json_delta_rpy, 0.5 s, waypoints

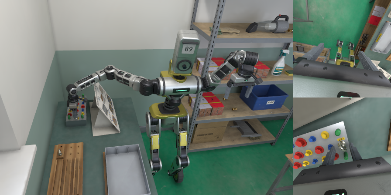R -58 -704 95, 0 0 -100, 100 -6 0, 44. L 437 160 518, 0 0 -100, 0 -100 0, 110. Base. Camera 1256 -537 1109, -80 21 -56, 21 97 7

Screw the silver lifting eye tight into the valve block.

{"right": {"grip": 0.00}, "base": {"forward": 0.2, "left": 0.0, "turn_left": 0.0}}
